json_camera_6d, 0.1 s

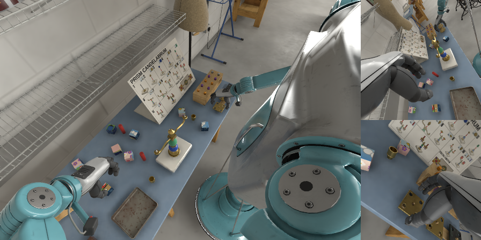R 229 -90 1055, 3 56 83, -85 -42 31, 72, tips 15 4 125, 24 90 126, 6 90 125. L -200 173 509, 2 56 83, -21 81 -54, 41, tips 15 -19 124, 24 -74 125, 7 -75 125. Base. Camera 875, -3 -56 -83
{"right": {"position": [0.229, -0.090, 1.055], "rotation": [-0.527, 0.712, -0.464, -0.849, -0.424, 0.314], "gripper": 0.072, "thumb": [0.015, 0.004, 0.125], "index": [0.024, 0.090, 0.126], "middle": [0.006, 0.090, 0.125]}, "left": {"position": [-0.200, 0.173, 0.509], "rotation": [0.978, 0.157, -0.135, -0.205, 0.815, -0.542], "gripper": 0.041, "thumb": [0.015, -0.019, 0.124], "index": [0.024, -0.074, 0.125], "middle": [0.007, -0.075, 0.125]}, "base": [0.000, 0.000, 0.000]}

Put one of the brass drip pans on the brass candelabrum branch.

{"right": {"position": [0.228, -0.080, 1.069], "rotation": [-0.527, 0.713, -0.463, -0.850, -0.425, 0.312], "gripper": 0.071, "thumb": [0.015, 0.004, 0.125], "index": [0.024, 0.090, 0.126], "middle": [0.006, 0.090, 0.125]}, "left": {"position": [-0.200, 0.173, 0.509], "rotation": [0.978, 0.157, -0.135, -0.205, 0.815, -0.542], "gripper": 0.041, "thumb": [0.015, -0.018, 0.124], "index": [0.024, -0.074, 0.125], "middle": [0.007, -0.075, 0.125]}, "base": [0.000, 0.000, 0.000]}
